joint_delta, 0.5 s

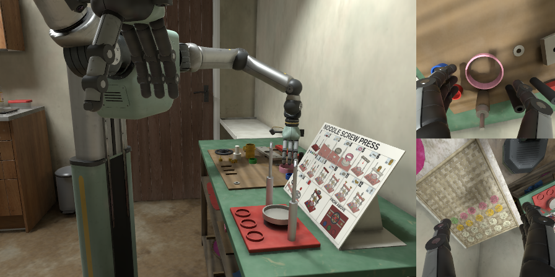R joints 4 139 -11 102 -73 46 13, 376 -545 441, 0 0 -100, 0 100 0, 126, tips 0 -75 145, 23 74 147, 0 74 147, -23 74 147. L joints 96 64 -122 83 -64 6 23, 504 498 73, 0 0 -100, -5 100 0, 104, tips 0 61 145, 23 -60 147, 0 -60 147, -23 -60 147. Torso joints 751. Base. Camera 599 -893 469, -32 92 -22, 94 33 -1

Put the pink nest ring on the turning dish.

L458483501483537495505498t500498500i500501500m500500501r500502500 B500500500
